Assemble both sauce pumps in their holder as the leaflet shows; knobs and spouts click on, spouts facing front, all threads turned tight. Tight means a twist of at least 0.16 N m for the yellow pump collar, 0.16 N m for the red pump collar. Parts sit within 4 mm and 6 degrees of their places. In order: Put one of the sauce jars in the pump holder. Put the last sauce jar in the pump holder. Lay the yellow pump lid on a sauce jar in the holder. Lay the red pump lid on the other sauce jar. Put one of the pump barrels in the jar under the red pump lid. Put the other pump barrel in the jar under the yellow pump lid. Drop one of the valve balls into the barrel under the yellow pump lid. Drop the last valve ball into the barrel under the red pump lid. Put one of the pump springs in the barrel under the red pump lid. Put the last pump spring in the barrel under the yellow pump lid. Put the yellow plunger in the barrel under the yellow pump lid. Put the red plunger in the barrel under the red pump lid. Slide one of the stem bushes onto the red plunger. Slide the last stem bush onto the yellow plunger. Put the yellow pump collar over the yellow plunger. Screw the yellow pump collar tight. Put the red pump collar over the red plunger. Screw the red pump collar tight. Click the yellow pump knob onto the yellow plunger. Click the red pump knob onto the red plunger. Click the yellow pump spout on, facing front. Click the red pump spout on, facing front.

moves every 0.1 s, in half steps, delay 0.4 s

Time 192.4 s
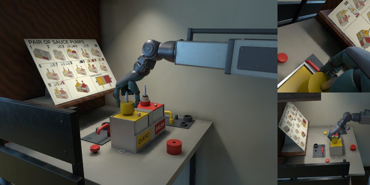C512 R486556450501600499415501553052t515509622i524574623m506578623r492531578l482532570e532506424

R500498502502604500500t503523496i498486498m500490498r500499496
R500498502502604500500t504524495i498484497m500490497r500499496l502499496
R498500504500604498500t504523495i498483497r500499496l501499496
R498500504500602498500r500499496l501499496
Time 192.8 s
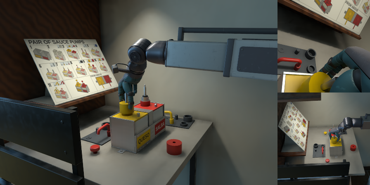C512 R486556450500600499468501595048t514512622i524574623m506575622r492531577l482532569e523506414

R498500502500592498500t505523495i498484497r500499496l501499496
R498500502500578498500r500499496l501500496
R498500504500556498500t506523495r500499496
R498500504500536498500r500499496
